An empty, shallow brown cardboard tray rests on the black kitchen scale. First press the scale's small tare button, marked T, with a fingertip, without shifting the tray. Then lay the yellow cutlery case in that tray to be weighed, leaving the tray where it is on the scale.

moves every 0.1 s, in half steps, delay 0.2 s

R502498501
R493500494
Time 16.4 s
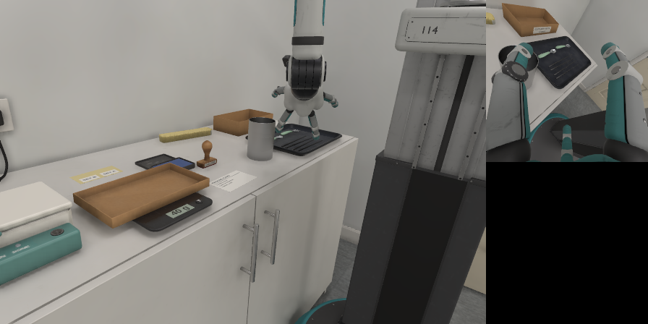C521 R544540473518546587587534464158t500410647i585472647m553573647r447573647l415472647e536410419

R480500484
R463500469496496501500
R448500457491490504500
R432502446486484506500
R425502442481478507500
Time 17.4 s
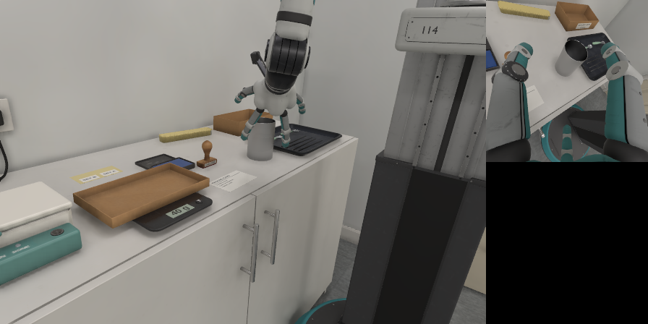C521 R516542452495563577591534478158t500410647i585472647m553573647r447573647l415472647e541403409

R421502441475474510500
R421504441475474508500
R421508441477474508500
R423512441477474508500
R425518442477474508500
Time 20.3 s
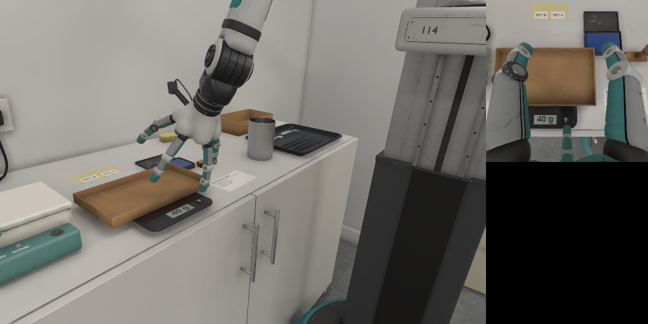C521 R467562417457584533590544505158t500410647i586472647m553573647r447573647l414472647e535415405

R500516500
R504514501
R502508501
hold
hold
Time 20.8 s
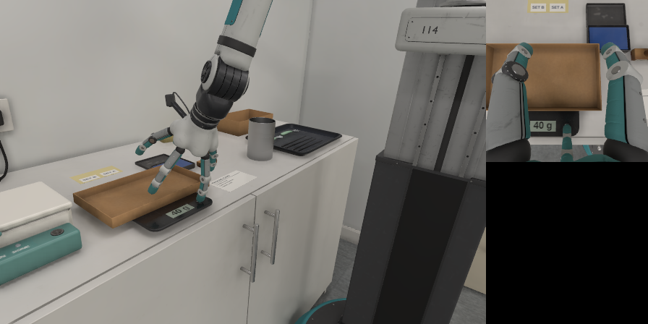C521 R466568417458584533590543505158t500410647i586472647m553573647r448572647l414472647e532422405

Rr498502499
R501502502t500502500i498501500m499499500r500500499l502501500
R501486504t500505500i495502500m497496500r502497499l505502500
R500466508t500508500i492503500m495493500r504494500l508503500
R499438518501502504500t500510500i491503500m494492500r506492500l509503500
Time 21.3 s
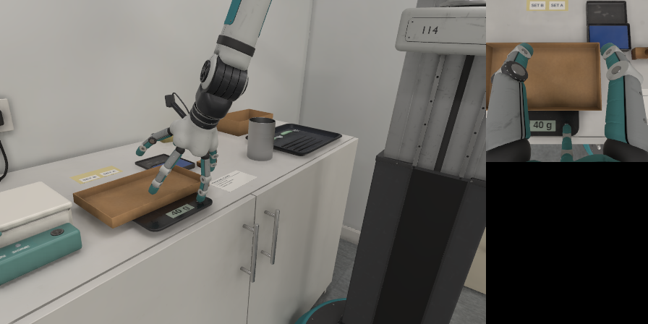C521 R466568417458585532590543504158t500411647i585472647m553572647r448571647l415472647e532422406

R501422535499502504500t500510500i491503500m494492500r506492500l509503500
R497418557493498502500t500507500i491503500m494492500r506492500l510503500
R493426577489494501500t500505500i490503500m494491500r506492500l510503500
R491438593486490498500t500505500i490503500m494491500r507491500l510503500
R489452599484486498500t500506500i490503500m494491500r507491500l510503500
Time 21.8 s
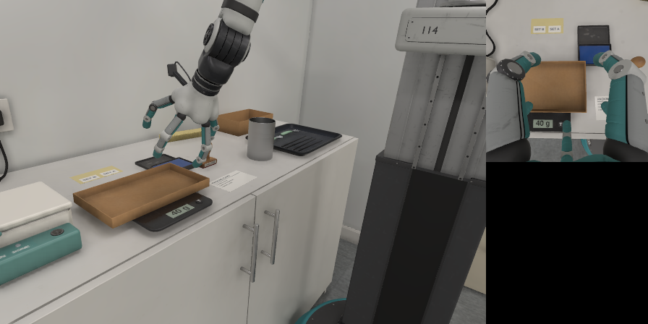C521 R464551426456585530589545504131t500426647i570477647m543559647r457559647l431478647e537409412

R488462605484484498500t500507500i490503500m494491500r507491500l510503500
R489468607484482498500t500508500i489503500m493491500r507491500l511503500
R489468607485480502500t500508500i489503500m493491500r506492500l511504500
R489468607486478505500t500509500i496502500m497497500r503496500l504502500
R492468606490476506500t500509500i496502500m497497500r502497500l504502500
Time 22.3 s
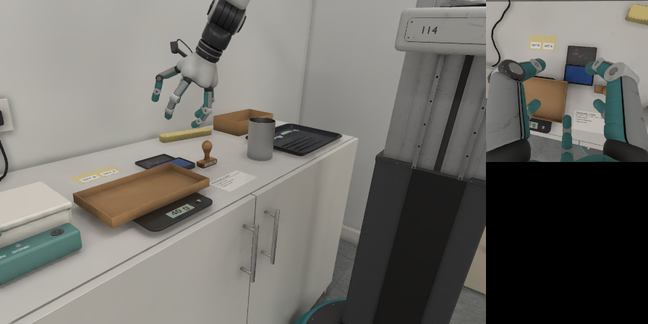C521 R461541450455588513589544509105t500435647i556482647m534547647r466547647l444482647e543399434

R492470606492476506500t500509500
R490470605492474508500t500504500
R489470607493472509500i498500499m499498499r501498499l502500499
R489470607497470510500t500504499i492502499m496494499r505494499l507502499
R490470605501470511500t500502500i499500500m500499500r500499500l500499500
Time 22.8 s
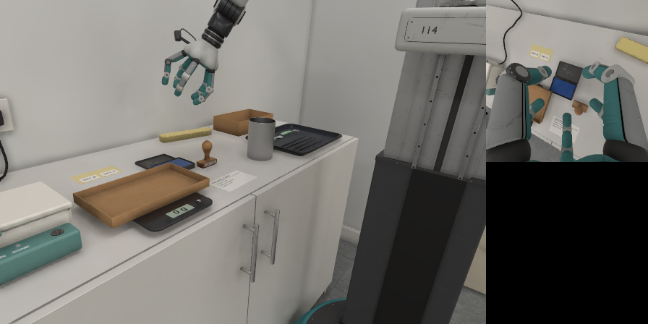C521 R458533478450586493583550524088t500447647i549484647m530542647r470542647l451484647e548401454

R490472603503468511500i501500500m501501500r499501500l499499500
R488472603505466512500l497499500
R489472599507466512500
R491472595509466513500
R490474590513468512500
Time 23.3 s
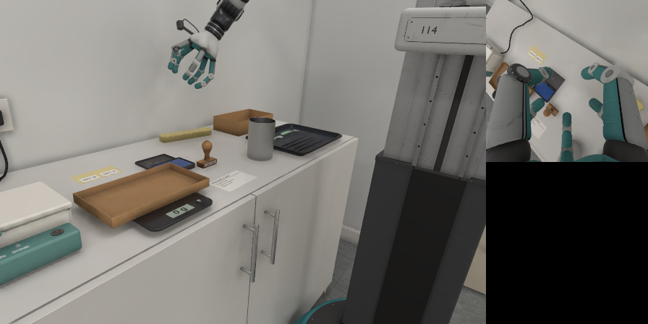C521 R454525509447581477565557550084t500449647i547485646m529540646r471540646l452484646e551411471

R490476589516470511500
R489474586518474511500
R491474587517480513500
R493478573515490512500
R495484555512498509500
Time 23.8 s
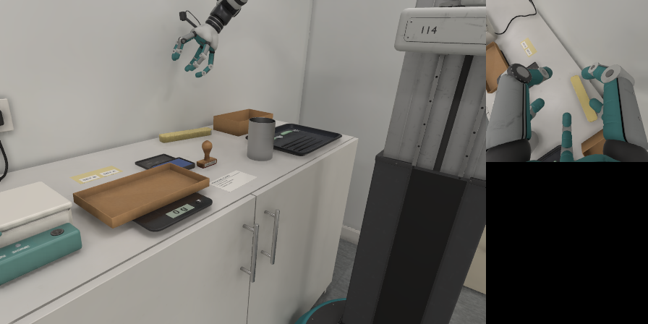C521 R451518534446579473543554572085t500449647i548485646m529541646r470541646l452484646e552428483

R495486532
R498492516503502503500
R499496504
hold
R501498496502500501500
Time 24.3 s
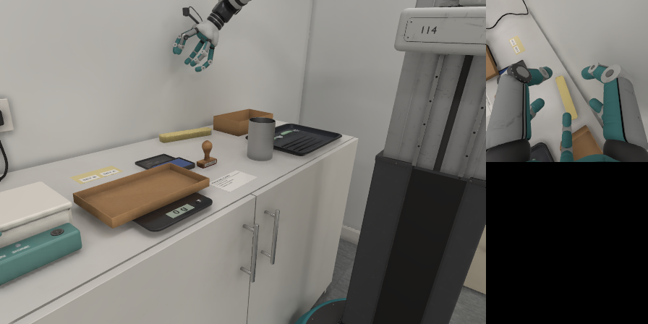C521 R449515545442578477538551577085t500449647i548485646m529541646r470541646l452484646e553439488

hold
hold
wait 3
R500498494
hold
hold
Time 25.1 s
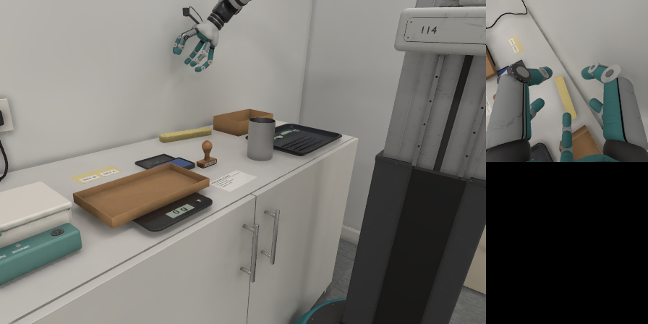C521 R449515545441578477538551577085t500449647i548485646m529541646r470541646l452484646e553438488

hold
Rm499499500r505493501l502501500
Rr504495502
Rr507490499
Rr510487496
Rr510487495
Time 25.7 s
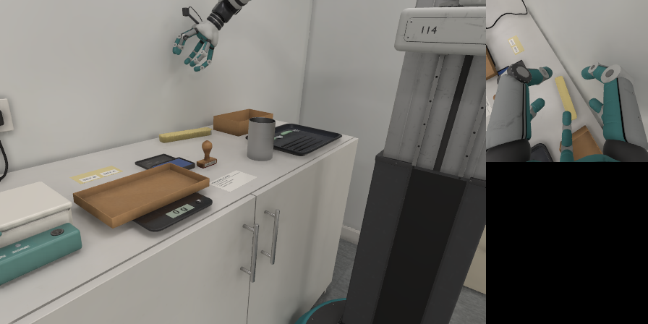C521 R449515545441578477538551577081t500449647i548485646m529540646r473537647l453485646e553438487

Rr509487494
Rr509488493
Rr508488492
Rr508489492
Rr508489491
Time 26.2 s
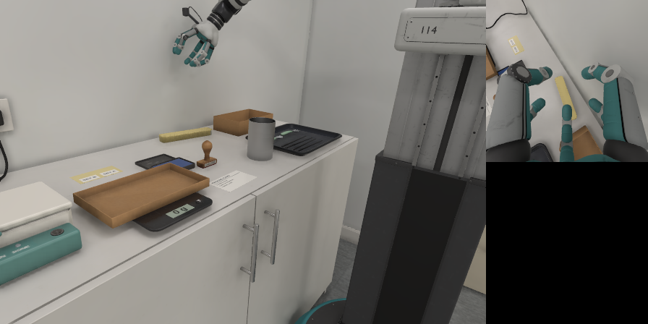C521 R449515545441578477538551577066t500449647i548485646m529540646r486519640l454485646e553438487

Rr507490490
Rr507491490
Rr506491489
R501502496r506492489
R501512496r506493488e500520500
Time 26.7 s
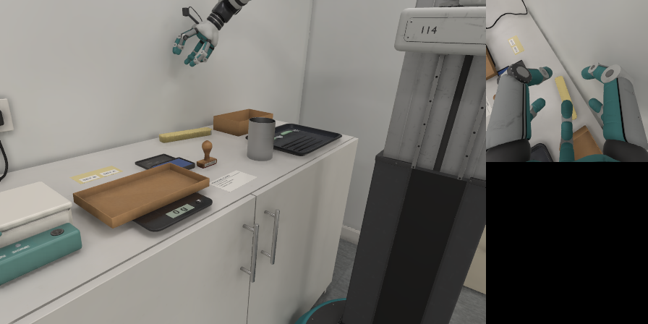C521 R449515545441578477538551577053t500449647i548485646m529540646r498502626l454485646e553438487

R501524496r505493488e500532500
R501534496r504494488e500542500
R501540496r504494489e499548502
R503550497r504495490e499556502
R503554497r504495491e499558502
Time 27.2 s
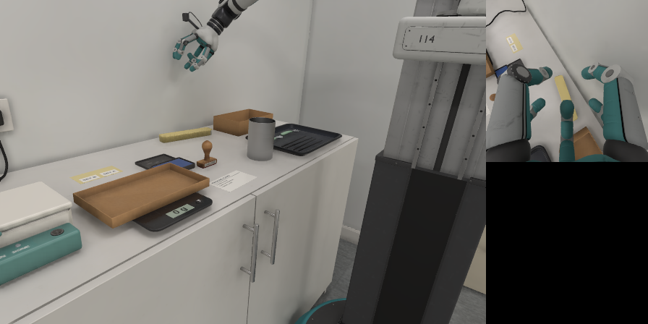C521 R449520545441578477538551577058t500449647i548485646m529540646r506491609l454485646e553443487

R501548496r503495491e499554502
R501544496r502496493e499552502
R501542496e500550500
R503546497e499554502
R501544498e499554502
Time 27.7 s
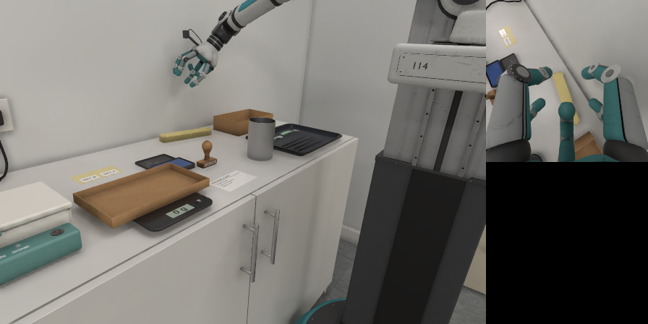C521 R449533545441578477538551577063t500449647i548485646m529540646r511484596l454485646e553456487

R501540498e499550502
R501538496e500546500
R501540496e500548500
R501546496e499552502
R503542497e500548500
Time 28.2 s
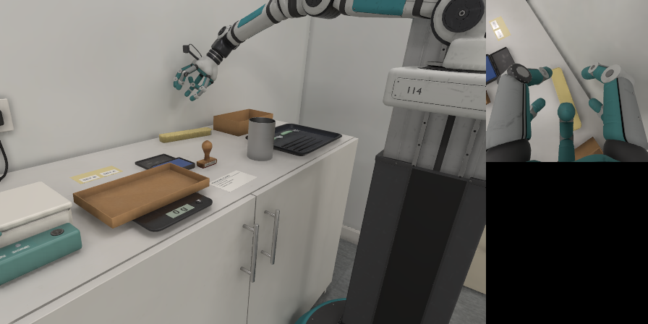C521 R449546545441578477538551577065t500449647i548485646m529540646r512483593l454485646e553468487

R503540497e500548500
R501542498e499552502
R501544496e499552502
R501540496e500548500
R501540496e500548500
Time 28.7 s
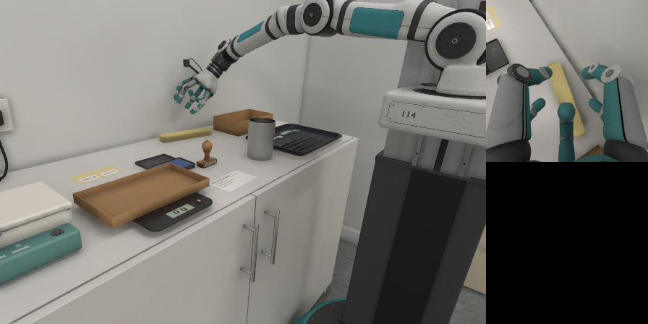C521 R449558545441578477538551577065t500449647i548485646m529540646r512483593l454485646e553481487

R501538498e500548500
R501530498e500542500
R502518499e500530500
R503508497
hold
